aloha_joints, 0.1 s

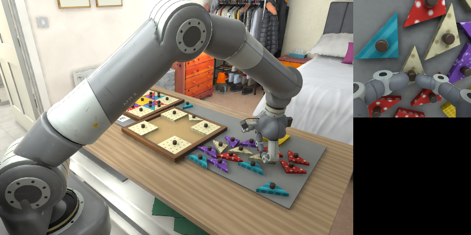R joints 31 44 14 79 -20 64 -82, 692 -211 34, 11 11 -99, 69 70 16, 8, tips 0 -17 158, 30 125 157, 0 14 161, -30 125 157. Torso joints 799. Base. Camera -46 -461 533, 67 59 -44, 66 -75 -1
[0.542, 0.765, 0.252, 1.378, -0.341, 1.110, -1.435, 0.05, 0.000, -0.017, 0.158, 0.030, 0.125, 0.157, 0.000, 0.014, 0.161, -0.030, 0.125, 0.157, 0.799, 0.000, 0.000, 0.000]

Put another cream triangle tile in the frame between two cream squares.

[0.543, 0.766, 0.252, 1.378, -0.341, 1.109, -1.434, 0.04, 0.000, -0.017, 0.158, 0.030, 0.124, 0.158, 0.000, 0.012, 0.160, -0.030, 0.124, 0.158, 0.799, 0.000, 0.000, 0.000]
